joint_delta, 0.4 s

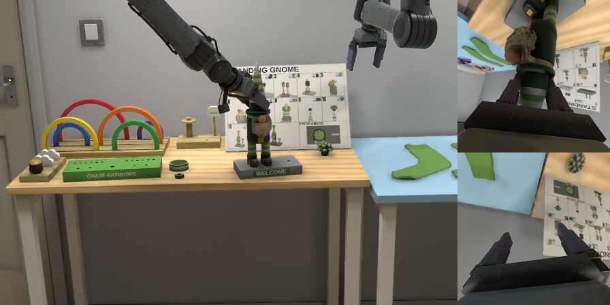R joints -21 -8 4 126 47 -85 -56, 336 -300 272, 31 0 -95, -1 100 0, 94. L joints 25 66 -102 116 12 -3 28, 218 142 212, 30 -72 -63, 92 38 0, 50. Torso joints 786. Base. Camera -1465 908 614, 89 -35 -29, -38 -93 -3

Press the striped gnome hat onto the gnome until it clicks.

R499504497502501498503500 L505511503520488478498490 B500500500
